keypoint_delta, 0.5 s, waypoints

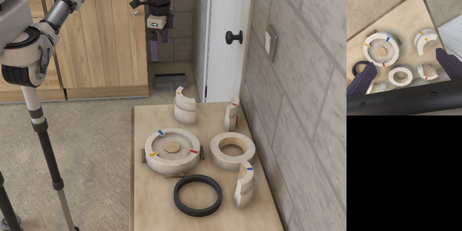R -43 627 1135, 0 100 0, 23 0 97, 110. Base. Camera 971, 0 62 78, 100 0 0

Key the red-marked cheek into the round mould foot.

R499500501501499500501499500 B515490461
